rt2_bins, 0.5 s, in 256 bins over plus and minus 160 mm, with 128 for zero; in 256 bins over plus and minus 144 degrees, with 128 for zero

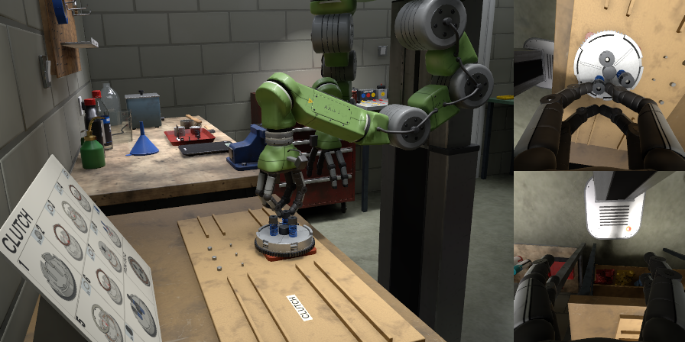R 149 -121 56, 0 0 -100, 0 100 0, 126, tips 18 -74 147, 18 74 147, -18 74 147, -18 -74 147. L 427 146 91, 0 0 -100, 99 13 0, 14, tips 18 14 146, 18 -16 146, -18 -6 143, -18 7 143. Base. Camera 819 993 430, -36 -90 -26, -92 38 -4

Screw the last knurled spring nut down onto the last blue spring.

0 128 128 128 128 128 128 0 128 128 128 128 128 128 128 128 128 128 128 128 116 134 128 128 128 78 255 128 128 128 128 127 129 128 128 128 128 128 128 128 128 128
